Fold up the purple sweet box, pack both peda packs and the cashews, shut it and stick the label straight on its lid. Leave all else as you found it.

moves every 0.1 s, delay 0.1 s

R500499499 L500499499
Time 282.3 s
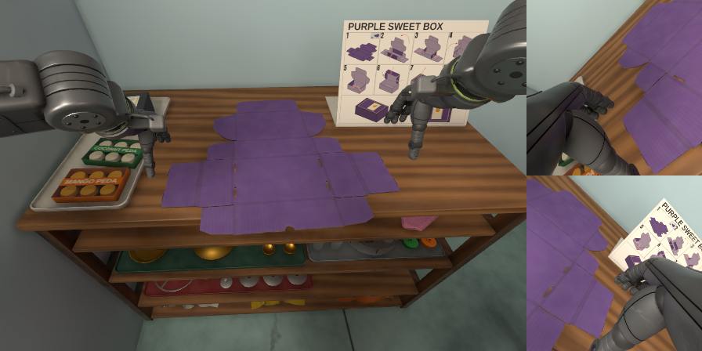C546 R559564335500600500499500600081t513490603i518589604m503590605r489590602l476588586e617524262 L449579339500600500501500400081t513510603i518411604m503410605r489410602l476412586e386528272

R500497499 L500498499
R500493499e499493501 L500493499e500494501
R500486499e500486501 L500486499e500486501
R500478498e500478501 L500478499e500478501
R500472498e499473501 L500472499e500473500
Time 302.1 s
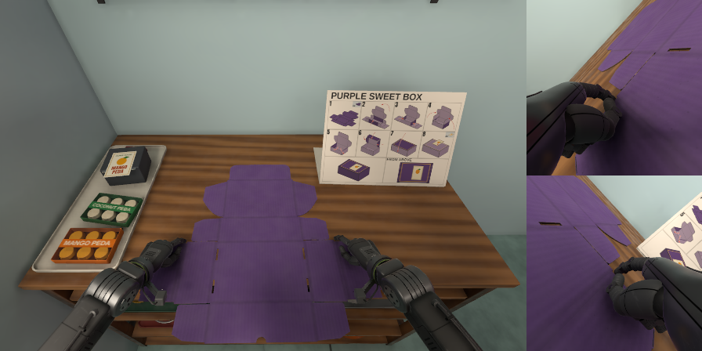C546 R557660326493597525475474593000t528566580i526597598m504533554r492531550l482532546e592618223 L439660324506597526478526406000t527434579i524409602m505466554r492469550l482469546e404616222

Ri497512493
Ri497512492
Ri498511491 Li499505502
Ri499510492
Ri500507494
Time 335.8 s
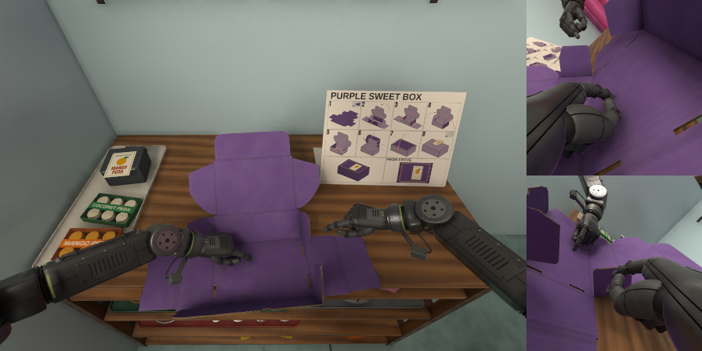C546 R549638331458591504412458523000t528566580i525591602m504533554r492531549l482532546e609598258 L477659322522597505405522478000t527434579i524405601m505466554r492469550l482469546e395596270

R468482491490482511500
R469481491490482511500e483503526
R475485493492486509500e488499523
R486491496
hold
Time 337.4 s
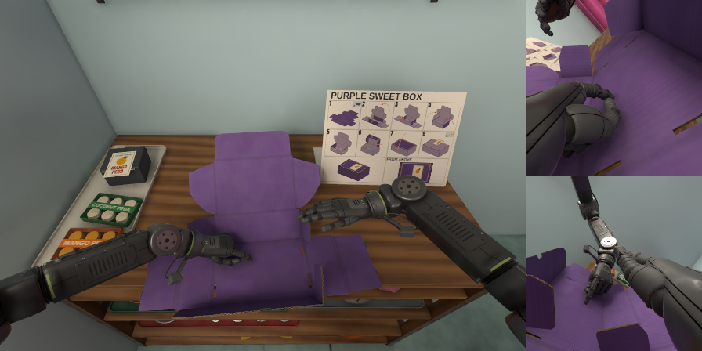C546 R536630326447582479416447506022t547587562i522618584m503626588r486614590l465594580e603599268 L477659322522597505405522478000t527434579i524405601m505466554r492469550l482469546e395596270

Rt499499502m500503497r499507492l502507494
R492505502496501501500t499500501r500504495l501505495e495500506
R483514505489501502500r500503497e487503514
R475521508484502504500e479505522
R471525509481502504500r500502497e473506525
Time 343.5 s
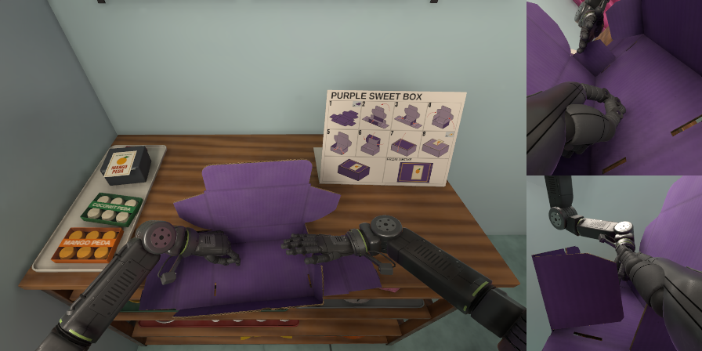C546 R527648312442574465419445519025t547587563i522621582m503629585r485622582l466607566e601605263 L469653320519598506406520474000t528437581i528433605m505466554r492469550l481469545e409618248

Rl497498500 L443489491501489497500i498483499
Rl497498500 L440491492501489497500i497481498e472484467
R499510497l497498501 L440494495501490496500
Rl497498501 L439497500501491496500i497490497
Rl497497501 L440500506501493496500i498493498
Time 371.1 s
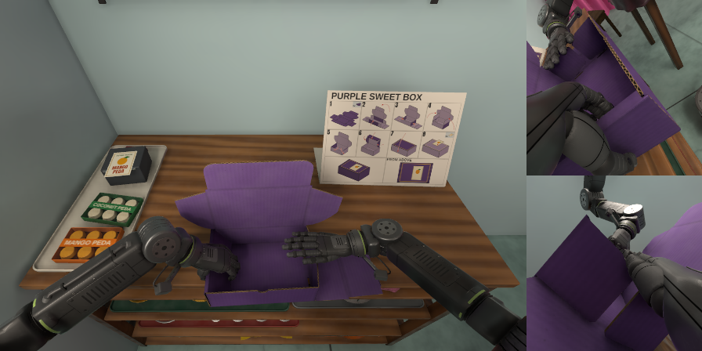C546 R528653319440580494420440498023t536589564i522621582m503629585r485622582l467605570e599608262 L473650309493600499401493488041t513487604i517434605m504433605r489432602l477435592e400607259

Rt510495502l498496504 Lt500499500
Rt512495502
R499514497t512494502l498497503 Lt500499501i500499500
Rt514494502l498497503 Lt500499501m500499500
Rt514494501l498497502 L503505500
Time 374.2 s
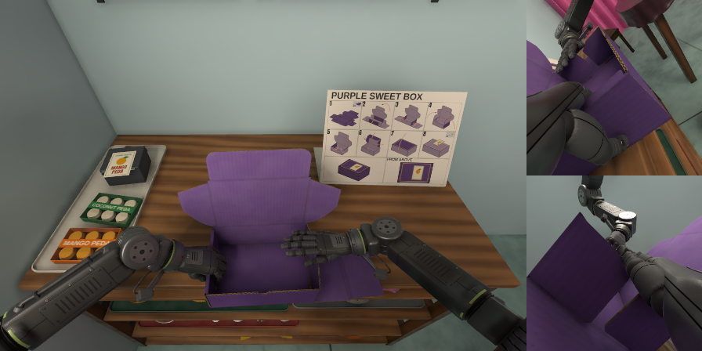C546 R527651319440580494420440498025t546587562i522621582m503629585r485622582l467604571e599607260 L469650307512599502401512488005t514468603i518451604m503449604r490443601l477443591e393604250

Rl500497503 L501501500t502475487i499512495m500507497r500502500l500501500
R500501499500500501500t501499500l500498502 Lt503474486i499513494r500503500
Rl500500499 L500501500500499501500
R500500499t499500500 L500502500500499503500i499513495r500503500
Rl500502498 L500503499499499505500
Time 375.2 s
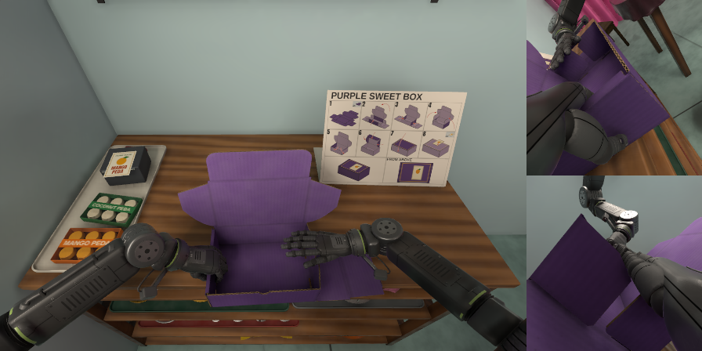C546 R527652318440580494420440497025t548587562i522621582m503629585r485622582l467603572e599608260 L469651308506600501401506488004t513467602i517451605m504449604r489447601l477445591e394605252

hold
Rl500500501
Rt501500500
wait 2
R500500499 L500504499499500503500t502478489i500513495
Rt499500500 L499505499499500504500t501481492i500511496m500507498r500502500
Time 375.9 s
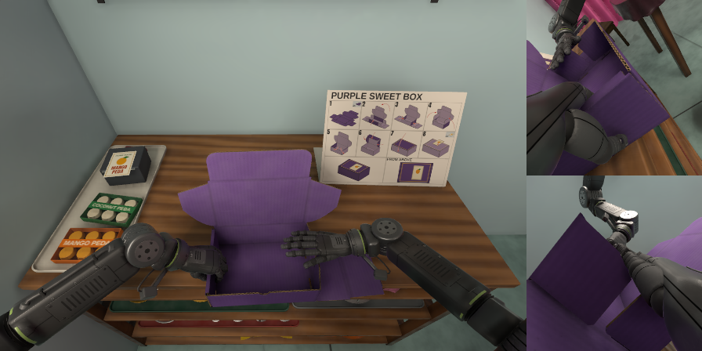C546 R527652318440580495420440497025t548587562i522621582m503629585r485622582l466603572e599608260 L469651308505600501401505488004t513467603i518451605m504449604r489448601l477445591e394605252

Rl500500499 L499507499499500505500t501484493i499509497m500506498r500501500
L499510499499500504500t501486494i499508497
L499513499t500487495i499507497m500505498
Rt498501500 L499515499t500489496i500507498
Rl500500501 L499515499
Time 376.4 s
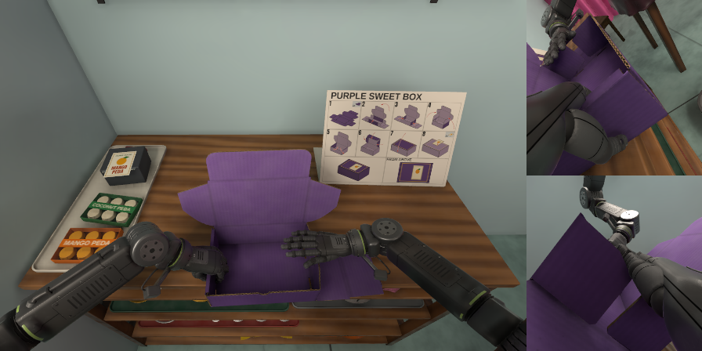C546 R527652319440580495420440497025t547587562i522621582m503629585r485622582l466603571e599608261 L469652308501600501401501488005t513467603i518451605m504450604r489448602l477445591e395606254

Rt501500500 L498515499t501489496i500507498m500504499
Rl500500501 L498514499
hold
Rt501499501
Rl500498501 Lt501489496m500503499
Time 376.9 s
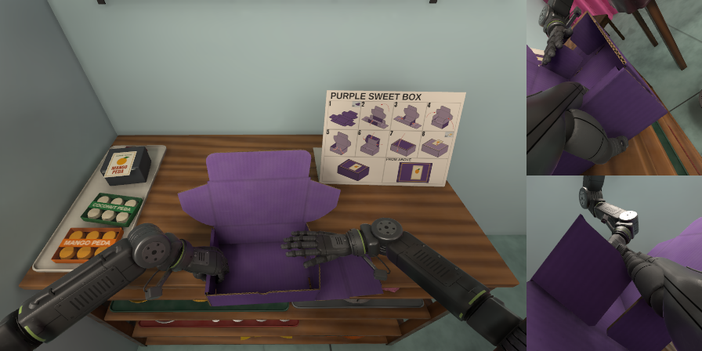C546 R527652319440580494420440497025t547587562i522621582m503629585r485622582l466603572e599608261 L469653309501600503401501488005t513468603i518452605m504450604r489448602l476445591e395606254

Rl501498502 Li499506498
Rl500499500
Rl500501498
hold
Rl500501499 Lt501492497i500504498m500502499
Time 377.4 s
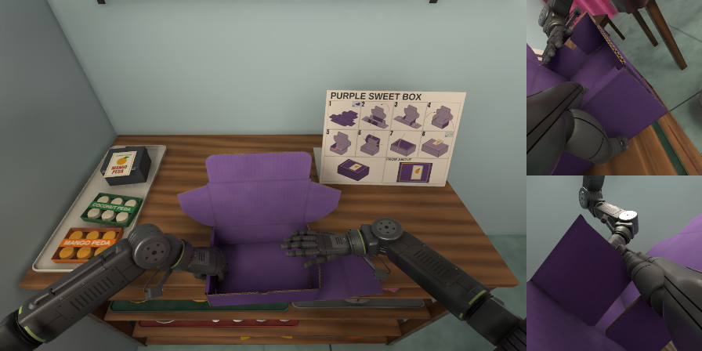C546 R527651319440580494420440497025t547587563i522621582m503629585r485622582l467602572e599608261 L469653309501600503401501488005t513468603i518452605m504450604r489448602l476445591e395606254

Rl500501500 L499506500t500497499i500502499m500501500l501500500
L500500502t500501500i500499500m500499500r500499500l500499500
L500499502t500501500i500499500m500499500r500498500l500498500
L500496502t500502500i500498500m500498500r500497500l500497500
L500482500t500502500i500497500m500497500r500497500l500497500
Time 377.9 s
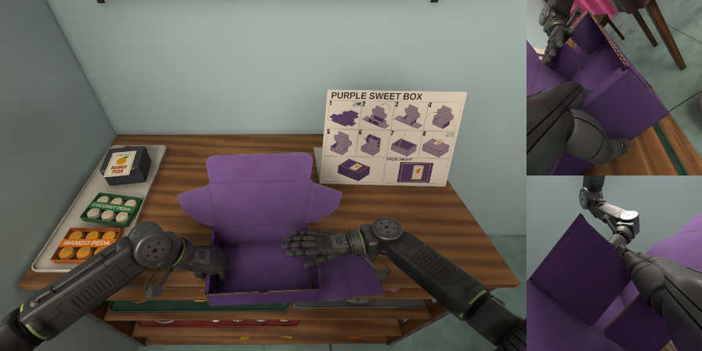C546 R527651318440580494420440497025t547587563i522621582m503629585r485622582l467603571e599608260 L469652309500600501401500488009t513471604i518450605m504449605r489446602l476444591e395606254

L500465499499499498500t500502500i500497500m500497500
Rt499500500l500500499 L500451499m500498500r500499500l501500500
Rl500499500 L500448500500500496500r500501500l500501500
Rl499500500 L503454501500500494500t500502500i500498500r500500501l501501500
Rl500501500 L508466503500499491500m500499500
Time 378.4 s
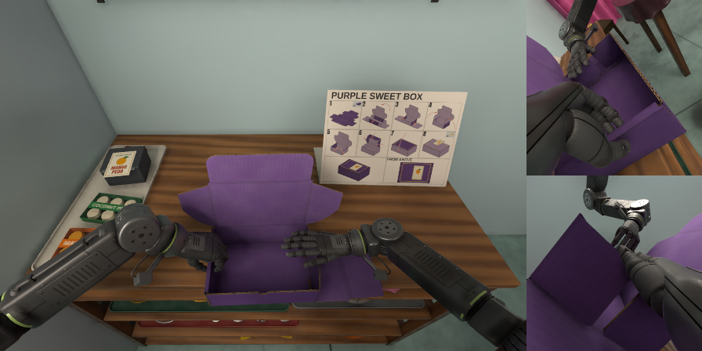C546 R527651318440580494420440497025t546587563i522621582m503629585r485622582l466603571e599608260 L470633309506600501401506487015t513474604i518446605m504446605r489445602l476443591e392601257

L526484507500496492500r500499500
Rt501500499 L543501512499493494500t500502501i500499501l500499500
L551516513499492497500m500499501
R501500499t502500500 L547527512499492498500t500502501
Rt502499500 L531542507
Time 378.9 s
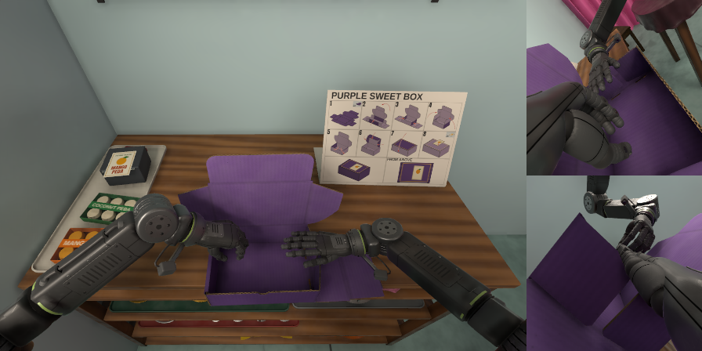C546 R527651318440580494420440497025t547587562i522621582m503629585r485622582l467604571e599607260 L487636314513599500403512477019t513477605i518445606m504444605r489444602l476442591e403608262

L514553501
Rt499500500 L503552498
L499541497
Rt499501501l500500499 L499525498
hold
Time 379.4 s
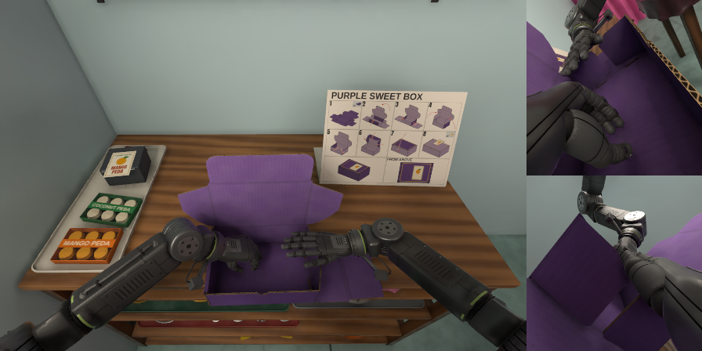C546 R527651318440580494420440497025t547587562i522621582m503629585r485622582l467604571e599607260 L489653314513599500404513476020t513477605i518445606m504444605r489444602l476442591e408613259

Rt500500501l500499500
hold
hold
L500505499
Rt501500500 L500507499
Rl499502497 L500509498t500501500
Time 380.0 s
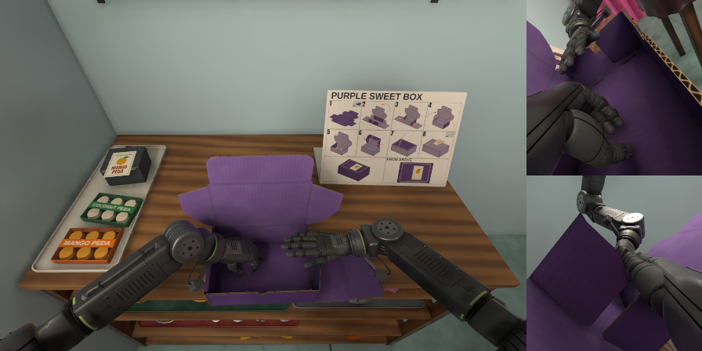C546 R527651318440580495420440497025t547587563i522621582m503629585r485622582l467602574e599608260 L489653315513599501404513476019t513476604i518445606m504444605r489444602l476442591e408613260

Rl499502496
Rt499501500l499502496 L500509498
Rl499502496 L500510499t500502501
Rl499502495
Rt498501500l499503494 Lt500503502
Rt500500499l499503494
Rt501500500l500503493 Lt499504502
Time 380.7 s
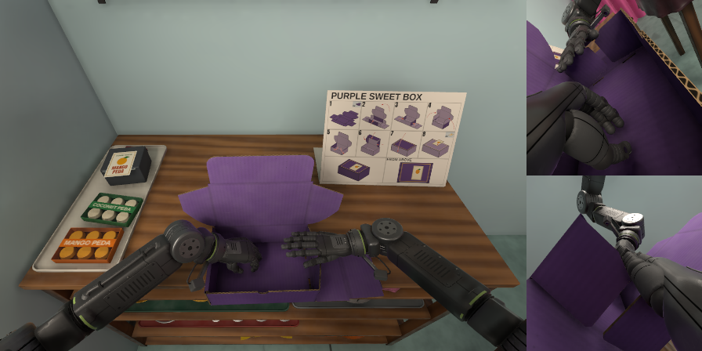C546 R527652319440580495420440497025t546587563i522621582m503629585r485622582l466603571e599608261 L489654315512599501404512476018t513475604i518445606m504444605r489444602l476442591e408613260

Rt501500500l500502497
Rl501500500 Lt499505502
Rl501498503
Rt501499500l501497504 Lt499506502
R500495501t501500500
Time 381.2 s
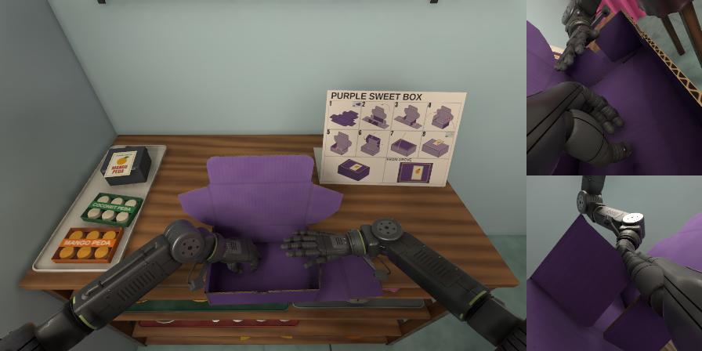C546 R527652319440580495420440497025t547587562i522621582m503629585r485622582l467604570e599608261 L489653315512599501404512476018t513475605i518445606m504444605r489444602l476442591e408613260

R500486500t499500500 Lt499507501
R512481500500504501500t499500500 L501510498
R534483499500512503500
R551487496500518504500 Lt499507501
R556486492500522503500e536476456
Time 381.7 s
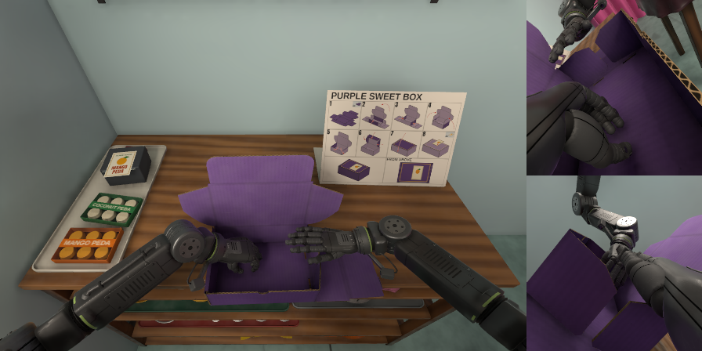C546 R534646318438579499421438503025t546587562i522621582m503629585r485622582l467603571e606604254 L489653315512599501404512476019t513476604i518445606m504444605r489444602l476442591e408613260

R550482488500523500500
R541477485500523497500 Lt499507502
R534473482501523495500
R531471481501523494500e526454453
R523476484500518495500e517464461 L499510499
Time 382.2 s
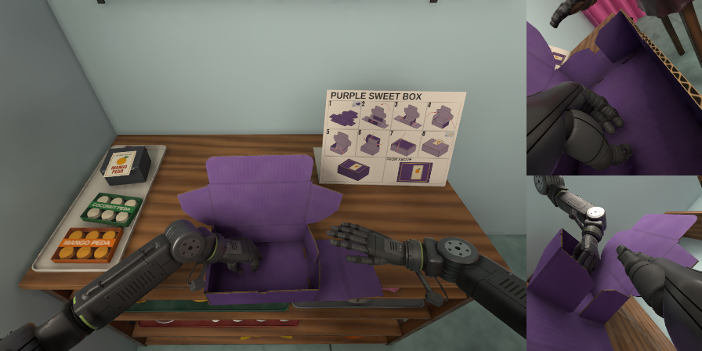C546 R555635313445580523426441532025t546587562i522621582m503629585r485622582l467603571e621587234 L489653315512599501404512476020t512477604i518445606m504444605r489444602l476442591e408613260

R513486490500511497500e508480476
hold
R501499500
Lt501507502
hold
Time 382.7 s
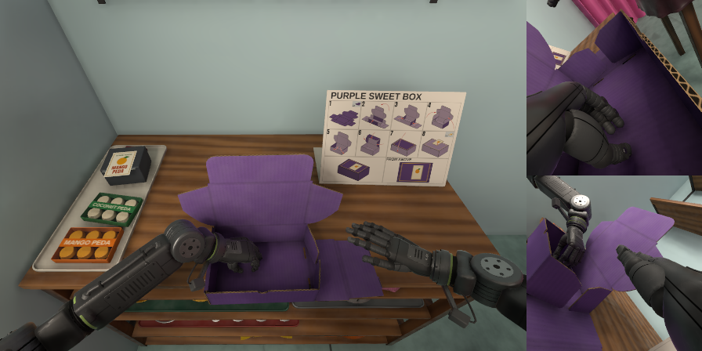C546 R558632310450582528428442539025t546587562i522621582m503629585r485622582l467603571e623581228 L489653315512599501404512476019t512476605i518445606m504444605r489444602l476442591e408613260

Lt500507501
Lt500508501
R499500501
R499500502
hold
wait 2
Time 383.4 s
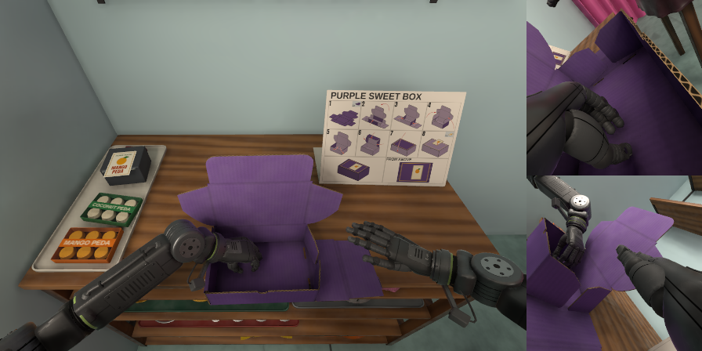C546 R558632311450582528428442539025t546587562i522621582m503629585r485622582l467603571e623582228 L489653315512599501404512476020t512477604i518445606m504444605r489444602l476442591e408613260

hold
Rt511493502i499499501m500499501
Rt525470514i498495504m500497502r501498501
Rt520440528i496493506m500489505r502495503l502501500 Lt501508501
Rt491416533i496492506m500485504r503494503l505501499
Rt451411518i497494504m500486502r503494503l507502499
Rt448438504l505501499
